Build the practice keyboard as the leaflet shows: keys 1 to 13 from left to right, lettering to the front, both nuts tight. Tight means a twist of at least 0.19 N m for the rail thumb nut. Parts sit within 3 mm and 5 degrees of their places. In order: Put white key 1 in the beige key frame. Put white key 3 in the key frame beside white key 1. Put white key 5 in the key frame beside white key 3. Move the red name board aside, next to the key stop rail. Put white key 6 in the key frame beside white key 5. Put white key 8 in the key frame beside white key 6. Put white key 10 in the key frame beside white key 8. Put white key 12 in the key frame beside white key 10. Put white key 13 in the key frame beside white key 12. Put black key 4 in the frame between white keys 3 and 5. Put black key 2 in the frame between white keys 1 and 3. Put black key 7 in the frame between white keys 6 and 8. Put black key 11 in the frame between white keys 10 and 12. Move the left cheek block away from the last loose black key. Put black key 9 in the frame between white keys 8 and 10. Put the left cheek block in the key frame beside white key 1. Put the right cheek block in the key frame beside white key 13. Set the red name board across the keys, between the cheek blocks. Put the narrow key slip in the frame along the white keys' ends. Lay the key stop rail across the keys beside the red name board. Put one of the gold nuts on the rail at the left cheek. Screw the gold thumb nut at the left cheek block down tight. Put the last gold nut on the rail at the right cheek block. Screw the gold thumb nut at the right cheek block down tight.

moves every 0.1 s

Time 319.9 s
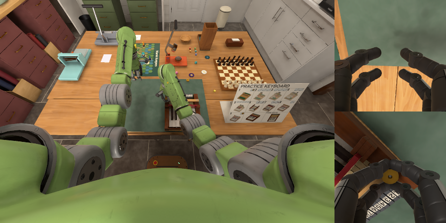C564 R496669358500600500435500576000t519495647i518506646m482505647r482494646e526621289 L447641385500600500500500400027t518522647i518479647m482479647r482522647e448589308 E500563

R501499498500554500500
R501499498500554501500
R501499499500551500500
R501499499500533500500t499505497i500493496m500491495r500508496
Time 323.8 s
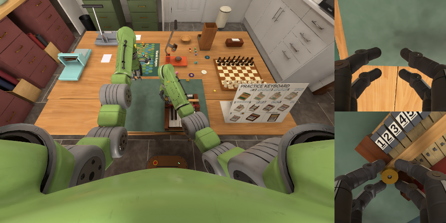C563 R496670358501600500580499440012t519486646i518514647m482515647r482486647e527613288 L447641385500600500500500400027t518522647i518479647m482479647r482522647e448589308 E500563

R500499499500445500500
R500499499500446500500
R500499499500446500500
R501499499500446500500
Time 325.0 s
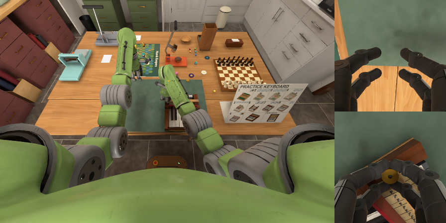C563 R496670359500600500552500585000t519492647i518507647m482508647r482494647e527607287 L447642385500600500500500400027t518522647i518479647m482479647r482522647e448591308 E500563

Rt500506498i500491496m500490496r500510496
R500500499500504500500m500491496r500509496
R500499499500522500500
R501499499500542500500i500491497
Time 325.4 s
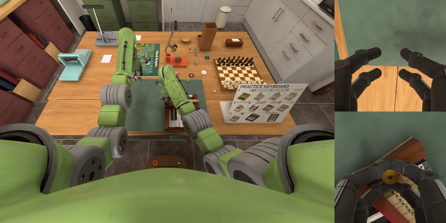C563 R496671358500600500562500578000t519494647i518506647m482505646r482496646e527607287 L447642385500600500500500400027t518522647i518479647m482479647r482522647e448591308 E500563

R501499499500552500500t500506497i500490496m500491496r500509496
R501499499500554500500i500489495m500489495r500510495
R500499499501555500500t500508496i500488494m500488494r500512494
R500499499501555500500t500509496i500487494m500486494r500513494
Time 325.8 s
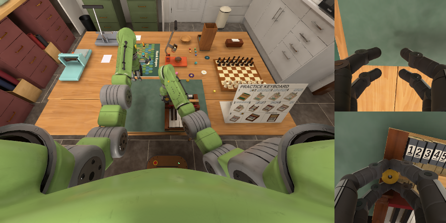C563 R496670359500600500599500513000t519493647i518505647m482506647r482496647e527611287 L447642385500600500500500400027t518522647i518479647m482479647r482522647e448591308 E500563

R501499498500555500500t500510496i500485493m500484493r500515493
R501499498500555500500
R501500499500554500500t500510495
R500499499500554500500i500486493
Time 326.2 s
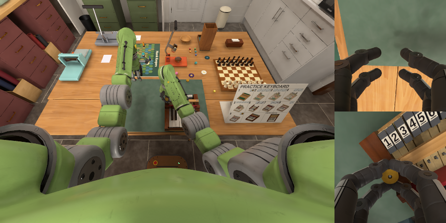C563 R496670358500600500579500438000t519493647i518504647m482506647r482496647e527613287 L447642385500600500500500400027t518522647i518479647m482479647r482522647e448591308 E500563

R501499499500555500500
R501499499500555500500
R501499499500555500500
R500499499500554500500
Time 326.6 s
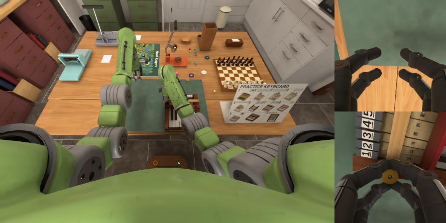C563 R496670358500600500521500402000t519494647i518504647m482507647r482496647e527616288 L447642385500600500500500400027t518522647i518479647m482479647r482522647e448591308 E500563

R500499499500554500500
R501499499500555500500r500514493
R501500499500555500500
R501499499500555500500r500515492
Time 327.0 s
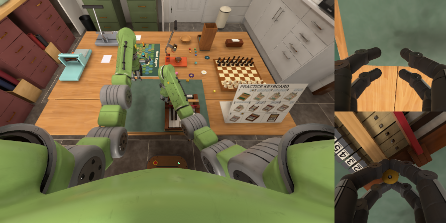C563 R496670358500600500437500422000t519494647i518504647m482507647r482496647e527619288 L447642385500600500500500400027t518522647i518479647m482479647r482522647e448591308 E500563

R501499499500555500500r500514493
R501499499500555500500r500515493
R501499499500554500500r500514493
R501499499500554500500
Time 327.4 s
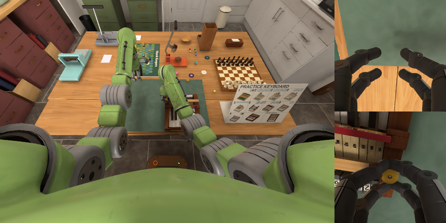C563 R496670359500600500401500490000t519494647i518504647m482507647r482496647e527621288 L447642385500600500500500400027t518522647i518479647m482479647r482522647e448591308 E500563

R501499498500555500500
R501499498500555500500
R501499498500554500500
R501499498500554500500
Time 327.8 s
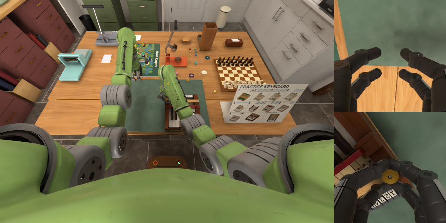C564 R496670358500600500417500556000t519494647i518505647m482507647r482496647e526622288 L447642385500600500500500400027t518522647i518479647m482479647r482522647e448591308 E500563

R501499498500555500500
R501499498500555500500
R501499498500555500500
R500499499500551500500m500484492
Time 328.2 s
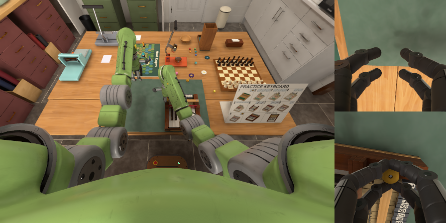C563 R496670358500600500491500600000t519494646i518505647m482507647r482496647e526624289 L447642385500600500500500400027t518522647i518479647m482479647r482522647e448591308 E500563

R501499499500532500500t499505497i500492495m500490494r500508495
R501499499501512500500t499498499i500502498m500500497r500498498
Rt500493500i500509500m500507499r500491500
Rt500493500i500510500m500507500r500491500
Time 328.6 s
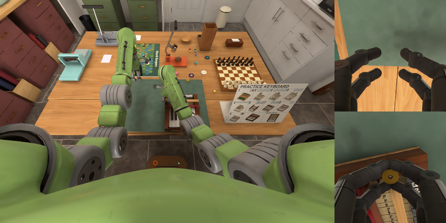C563 R496671358500600500520500598000t518491646i518506645m482508646r482493646e526624289 L447642385500600500500500400027t518522647i518479647m482479647r482522647e448591308 E500563

R501499499500500500500i500509501m500506501r500492501
hold
hold
Ri500500501
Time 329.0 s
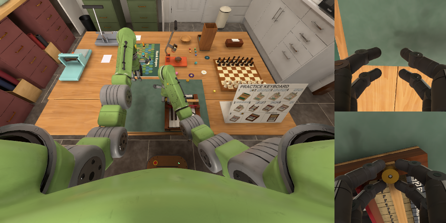C563 R496671358500600500520500598013t519486646i518515647m482514647r482486647e526624289 L447642385500600500500500400027t518522647i518479647m482479647r482522647e448591308 E500563

hold
Ri500499500
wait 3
R500499499500496500500
R500499499500478500500
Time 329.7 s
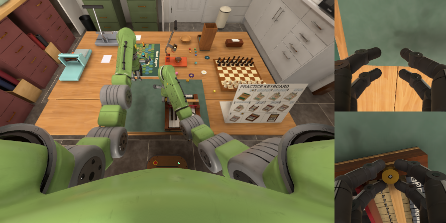C563 R496671359500600500515500599012t519486646i518514647m482514647r482486647e526624289 L447642385500600500500500400027t518522647i518479647m482479647r482522647e448591308 E500563

R500499499500459500500
R501499498500448500500
R501499498500446500500
R501499499500446500500
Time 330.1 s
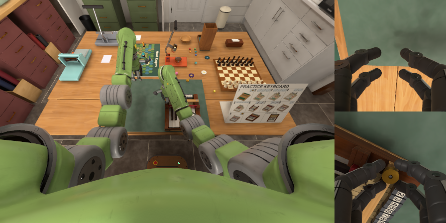C563 R496670358500600500444500583012t519486646i518514647m482514647r482486647e526623289 L447642385500600500500500400027t518522647i518479647m482479647r482522647e448591308 E500563

R501500499499446500500
R501499499499445500500
R501499499500445500500
R500499499500446500500
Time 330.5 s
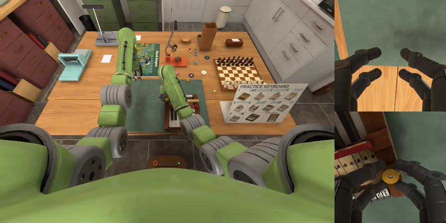C563 R496670359500600500404500528012t519486646i518514647m482514647r482486647e526622289 L447642385500600500500500400027t518522647i518479647m482479647r482522647e448591308 E500563

R500500498500446500500
R500499499500446500500
R501499499500446500500
R501499499500446500500
